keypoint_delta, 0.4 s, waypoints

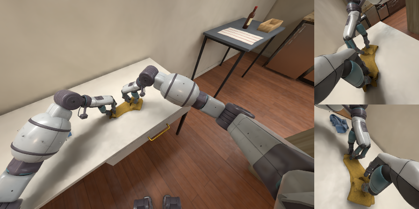R -170 559 458, -6 100 1, -96 -6 28, 25, tips 22 36 153, 30 80 154, 6 81 154. L -290 582 386, 4 100 4, -68 6 -73, 0, tips 21 -42 154, 30 -63 155, 7 -62 153. Base. Camera 747, 0 80 61, 100 0 0

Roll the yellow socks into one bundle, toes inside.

R514468500516500495484498504t500491500i500509500m500509500 L500500500t505460482i498527487m500510494 B500500500
